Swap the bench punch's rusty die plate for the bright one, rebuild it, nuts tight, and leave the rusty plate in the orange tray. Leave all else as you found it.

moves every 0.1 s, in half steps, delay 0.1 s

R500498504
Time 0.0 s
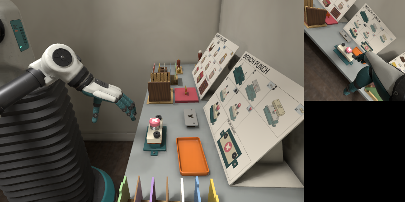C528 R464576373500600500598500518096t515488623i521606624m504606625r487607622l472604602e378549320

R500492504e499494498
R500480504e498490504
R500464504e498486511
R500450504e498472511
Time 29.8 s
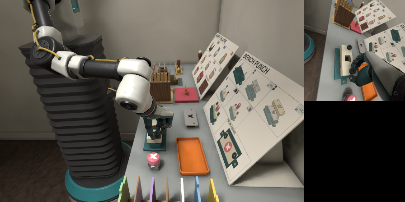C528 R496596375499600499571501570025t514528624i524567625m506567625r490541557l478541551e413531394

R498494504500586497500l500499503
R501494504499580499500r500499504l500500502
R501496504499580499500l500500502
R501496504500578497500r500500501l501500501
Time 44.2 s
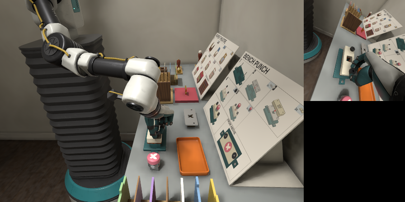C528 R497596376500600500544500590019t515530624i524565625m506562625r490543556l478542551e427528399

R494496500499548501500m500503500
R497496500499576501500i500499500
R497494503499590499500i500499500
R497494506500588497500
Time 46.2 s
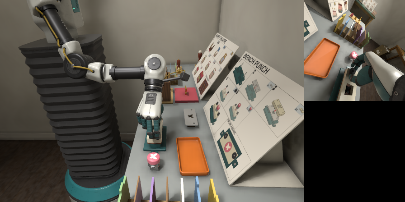C528 R497596376501600500456500410021t515529625i524568626m507563626r490540564l479539558e431546428

R500494503499542501500t501506498i499495499m499496498r500500501
Rt502511497i499493498m499493497r500500497l500501498
Rt502509497m500494497l501500497
Rt501506499i500498499m500496498
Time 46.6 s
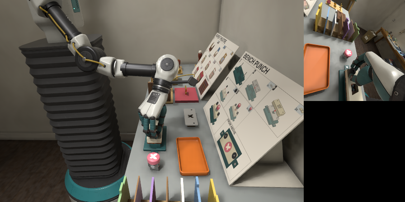C528 R497596376500600499440499420017t515531624i523564625m506562625r490540564l479539558e437543429

R497494503501486501500t501508498i500497499m500495498r500500497l501501497
R499496501503446500500t501509498i499496499l501500497
R497496503501406499500r500500497
R496494501499384499500m500494498r500500497l500500498
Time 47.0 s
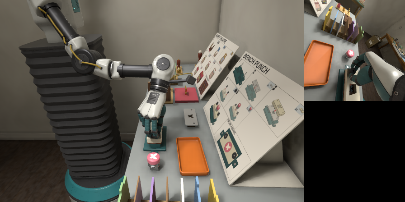C528 R497596376500600501469500405016t516532624i523564625m506562625r491540560l480539554e428548427

R496494501499380499500t500509497l500501498
R499496501500380500500t499510497i499494499r499501498
R499496501500382500500t498511496m500494497r499501498l500501499
R499496501500380500500t498513496i499493498m500493497l500501499
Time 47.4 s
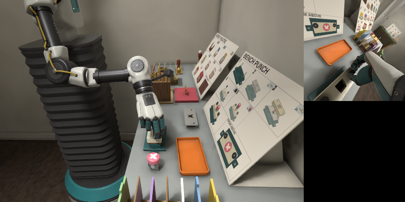C528 R496596376499600500549500413016t516532624i523564625m506561625r490541558l479540552e405551417

R497496503501384499500r500501499
R499496501501394499500r500501499l500501499
R499496501503402500500r500501499
R500494503503410500500
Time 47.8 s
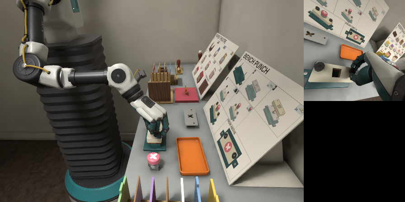C528 R496596376499600499595500469016t515533624i523564625m506562625r490542557l478541551e395541400

R499496501503418500500
R499496501503422500500i499493498r500501499
R499496501503424500500
R499496501501424501500
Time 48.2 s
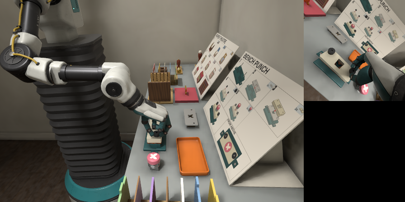C528 R496596376500600499597500523016t514533624i523564625m506562625r490542556l478542551e398532392

R499496501501422501500t500510497
R499496501501420501500t500507498i500496499m500494498
R499496501500416500500
R499496501500414500500t500507498
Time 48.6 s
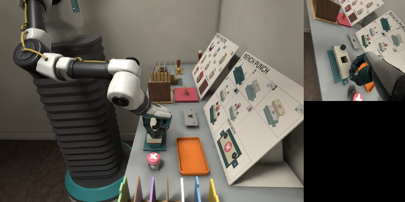C528 R497596375500600499571501570016t514532624i524564625m506562625r490543556l478542551e413531394

R497494503500430500500t500503499i499498499m500498499
R496494504501452501500t499500500i499500500m500501500
R496496504500484500500t500498500i500503500m500503500
R497496503500514500500t500497500i500504500m500504500
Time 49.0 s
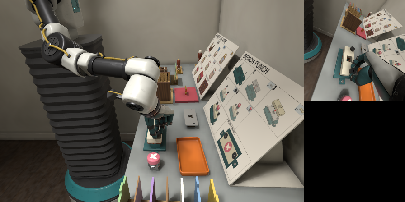C528 R497596376500600500543500590019t514530624i523565625m506563625r490543556l478542551e428528399

R494496500497548500500
R494496500499574501500i500499500
R494496503500588500500t500499500i500499500m500502500r500498503l501498502
R498494504500588497500t501499500r500497503l501497503
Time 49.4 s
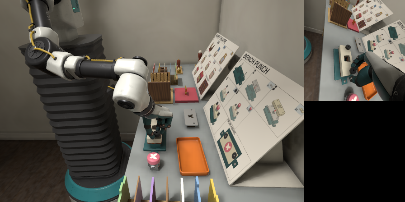C528 R496596375499600500576501564024t514528624i524566625m506567626r490542556l478541551e410531393

R500496506500584497500
R500496506500578497500r500500502l500500502
R501496504499576499500t500499500
R501496504499578499500
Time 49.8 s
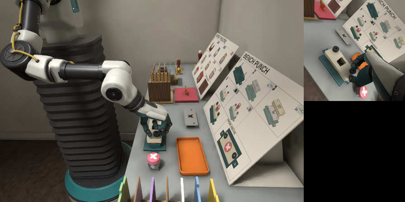C528 R496596376499600500599501515025t515527624i524567625m506568625r490540560l479539554e397533393

R501496504499578499500r500501501l500500501
R501498504500586500500r500500502l500500502
R501498504500590500500i500501501r500499503l500500504
R501498504500600500500r500499503
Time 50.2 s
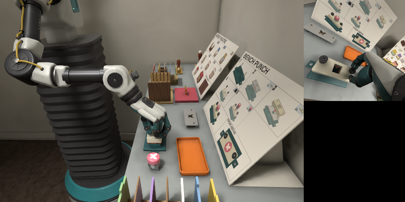C528 R496596376500600500591500459026t515527624i524567625m506568625r490540562l478539556e395542402

R500498503499610499500
R503498503499616501500r500500502
R503498503499620501500l501500501
R503498503499620501500r500500502
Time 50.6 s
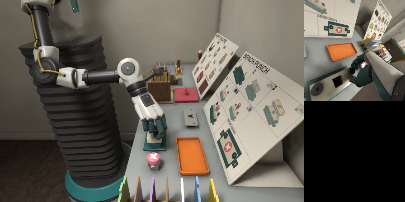C528 R496595376501600501538500407026t515527624i524568626m506568625r490540565l479540559e408551418

R501498504500620503500i500497500m500498500
R501498504500620503500t500503501i500493500m500495500
R501496504500620503500m500495500
R498496504500592503500t500504501m500495500
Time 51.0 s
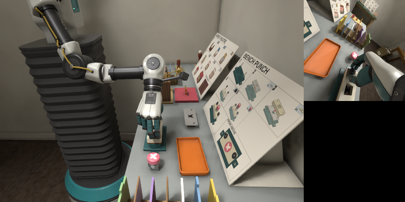C528 R497596376501600500458500409020t515528625i524563626m506564626r490540566l479540559e431547428

R498494504500548503500t500503500i500497499m500499500
Rt501506498i499494498m500497498
Rt502512496i499492497m500495497r500500497l500500497
Rt502511497
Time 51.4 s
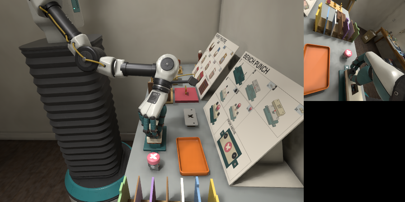C528 R497596376500600500440500420017t515530624i524562626m506562625r490540565l479540559e437543429

R498496504500490500500t501512496m500495498
R497496503500454500500t502513496i498491497r500500497l501500498
R497496503500416500500t501511497i498492498l501501498
R496496501500394500500t501508498m500496499r500500497l500500498
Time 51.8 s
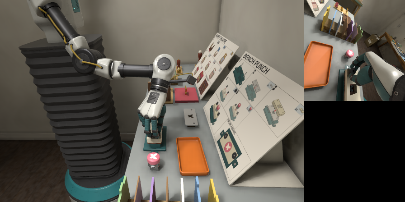C528 R497596376500600500465500406016t516532624i524562626m506562625r491540561l479540555e429547428

R496496501500390500500t500510497i498491497r500500497l500500498
R497496503500390500500t500512497i498490497m499495499l500500498
R497496503500390500500t500514496i498489497m499495498r499501498l500501498
R497496503501390499500l500501498
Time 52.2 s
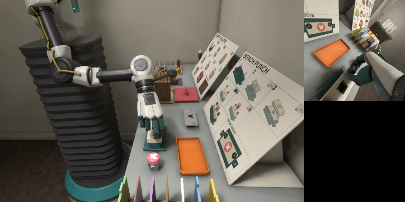C528 R496596376499600499538500407016t516532624i524563626m506561625r491540558l479540553e408551419

R497496503501390499500r500501499
R497496503501390499500t499513496i498489496r500501499
R497496503503392500500
R497496500503404500500t499512496m501494498r500501499l500501499
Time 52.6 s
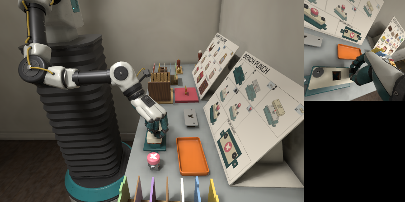C528 R496596376500600499591500458015t515532624i525562626m505562625r490541557l479541552e395543403

R497496500501414499500
R499496501501420499500
R497496500501424501500r499501499
R497496500501424501500
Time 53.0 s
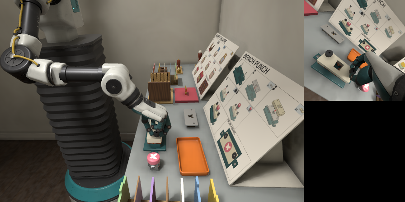C528 R496596376500600499599500513015t514532624i525562626m506562625r490542556l478542551e397534393

R499494501500432500500
R499490501501448499500
R499488501503468500500t503513496r500501500
Rt503508498i498493498m500496498
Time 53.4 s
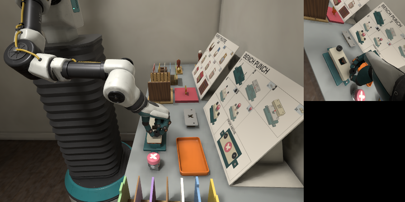C528 R496595376500600500588500548015t513532624i525561625m506562625r490542556l478542551e403530391

hold
R499494501500500500500
hold
hold
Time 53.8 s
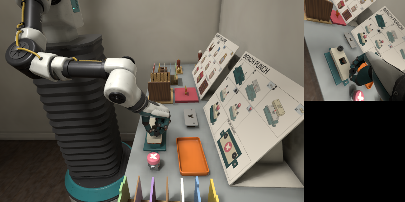C528 R496594376500600500587500549016t515531624i524562626m506562625r490543556l478542551e404530391

R497486503
R498476504500504500500
R510472510500516500500
R522476520499534501500
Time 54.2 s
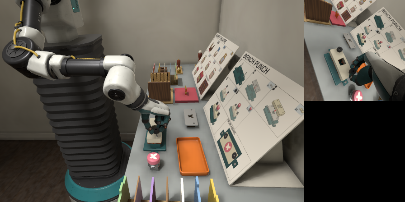C528 R497591376500600500589500546016t515531624i524562626m506562624r490543556l478542551e402529390

R543484539499552501500
R560492554500566500500t501511496i498491497m500497499
R569496561500576500500t500510497i498492497
R571498562499580499500t501512496i498491497m500496499
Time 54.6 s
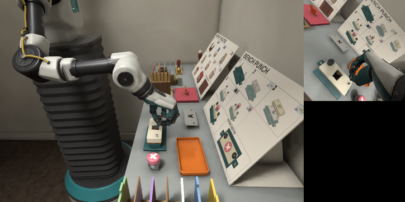C528 R507590385499600501600501506016t515531624i524561625m506562624r490543556l478542551e406540401

R567502558499582499500t501513496
R560512554497580500500t502514496i498490497m500495499
R544538541497556500500
R529570530497530500500m500495498
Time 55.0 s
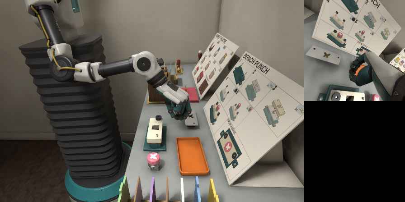C528 R519593395500600501590500457016t515531624i524561626m506561625r490543556l478542551e419550424

R511582514
R503570506
R499548501
R497528503t501511497i499492498m500496499
